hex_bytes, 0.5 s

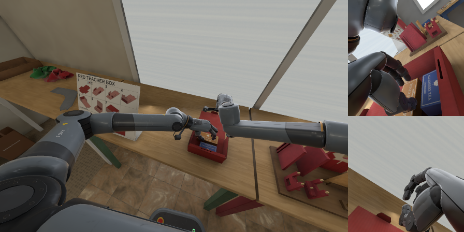R 254 437 506, 10 88 46, 34 -47 82, 0, tips 17 35 108, 25 59 109, 6 43 74, -13 40 66. L 175 511 342, 42 91 -2, -90 43 5, 35, tips 17 -21 123, 26 -73 125, 6 -73 125, -13 -40 67. Base. Head 11 46. Camera 565, 0 72 70, 100 0 0

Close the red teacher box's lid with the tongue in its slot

7A58B6B39BAF757842DD77FD7AA7FF80C84B7FF80080080080080080080080080080080080089A80180C7FA800800800800800800800800800800800800800800
